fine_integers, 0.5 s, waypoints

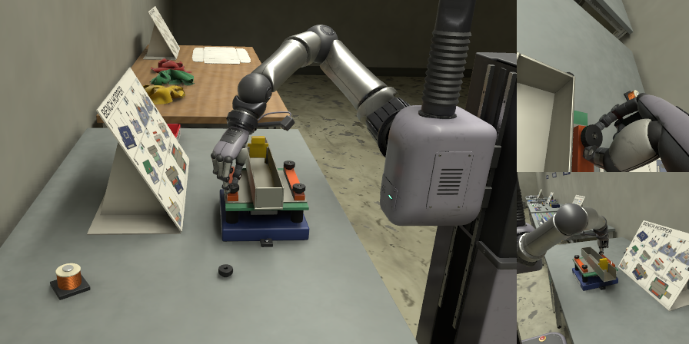R 436 -48 110, 0 0 -100, 61 79 0, 9, tips 10 24 104, 15 55 105, 6 37 54, -8 34 48. Base. Camera 480 878 522, -10 -92 -38, -100 9 4
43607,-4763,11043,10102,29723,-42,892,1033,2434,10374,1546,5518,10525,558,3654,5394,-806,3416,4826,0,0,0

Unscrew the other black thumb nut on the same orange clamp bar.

43481,-4447,10959,-8952,30127,34,0,1494,4004,9865,1591,3725,9805,558,3752,5262,-806,3539,4707,-30,-7,-3
